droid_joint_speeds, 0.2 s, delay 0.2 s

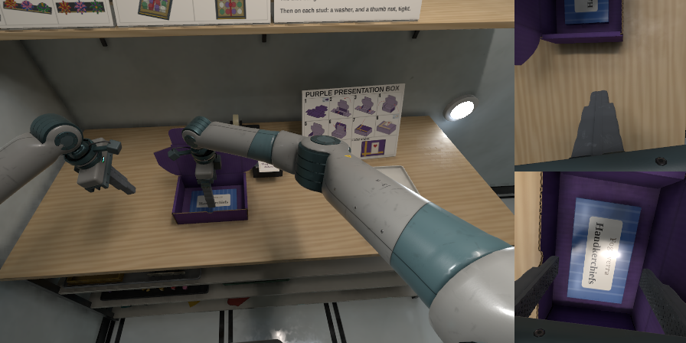R joints 67 -6 -86 54 68 -81 -29, 653 116 885, 0 0 -100, 100 0 0, 108. L joints 45 54 -47 106 68 -87 -43, 596 344 985, 15 -16 -98, -98 -14 -13, 0. Torso joints 855. Base. Camera 134 -2 1576, 65 -5 -76, -7 -100 0

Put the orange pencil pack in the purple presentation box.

[-0.02, 0.66, -0.05, 0.78, 0.04, -0.01, 0.12, 0.15, -0.01, 0.01, 0.00, 0.00, 0.00, 0.01, -0.01, 1.00, 0.003, 0.000, 0.000, 0.00]
